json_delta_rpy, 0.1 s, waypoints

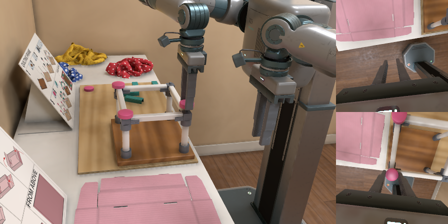R 431 196 203, 0 0 -100, -2 -100 0, 45. L 313 450 221, 0 0 -100, -2 -100 0, 31. Base. Camera 713 1100 640, -21 -87 -45, -97 22 4

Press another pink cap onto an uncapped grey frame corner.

{"right": {"position": {"x": -1.2, "y": 1.6, "z": -1.8}, "rotation": {"roll": 0.2, "pitch": 0.2, "yaw": -0.5}, "grip": 0.27}, "left": {"position": {"x": -0.1, "y": 0.2, "z": -0.1}, "rotation": {"roll": -0.1, "pitch": 0.1, "yaw": -0.4}}, "base": {"forward": 0.2, "left": 0.1, "turn_left": 0.0}}
